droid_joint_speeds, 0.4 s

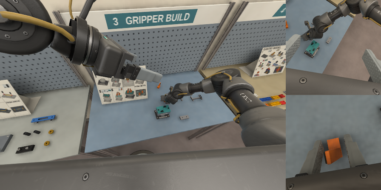R joints 74 26 -125 85 -30 -39 -33, 599 -238 883, 53 -4 -85, -9 -100 0, 37. L joints 138 29 -87 143 -41 -4 -13, 335 -17 1450, 32 -74 -59, -88 -47 12, 110. Torso joints 921. Base. Camera 123 -5 1608, 59 -4 -80, -6 -100 0

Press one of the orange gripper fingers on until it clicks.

[-0.01, -0.01, 0.00, -0.02, 0.02, 0.01, -0.01, 0.66, 0.00, 0.00, 0.00, 0.00, 0.00, 0.00, 0.00, 0.00, 0.000, 0.000, 0.000, 0.000]
